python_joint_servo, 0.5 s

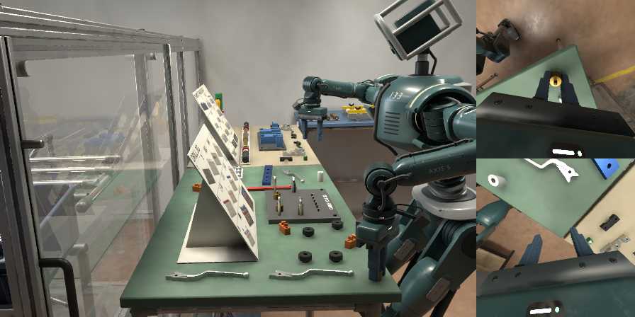R joints 110 96 -99 128 -85 100 -18, 300 -399 136, 0 -1 -100, 77 -64 1, 56. L joints 75 103 -92 115 86 -75 -28, 284 496 16, -1 0 -100, 64 77 0, 21. Torso joints 370. Base. Camera 546 1376 493, 3 -97 -24, -100 -2 -4
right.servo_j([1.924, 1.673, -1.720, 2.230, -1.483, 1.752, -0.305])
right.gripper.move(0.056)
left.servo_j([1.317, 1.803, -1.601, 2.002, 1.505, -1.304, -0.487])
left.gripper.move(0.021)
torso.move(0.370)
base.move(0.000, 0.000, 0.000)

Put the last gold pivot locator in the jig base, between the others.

left.servo_j([1.362, 1.778, -1.475, 2.076, 1.554, -1.462, -0.411])
left.gripper.move(0.000)
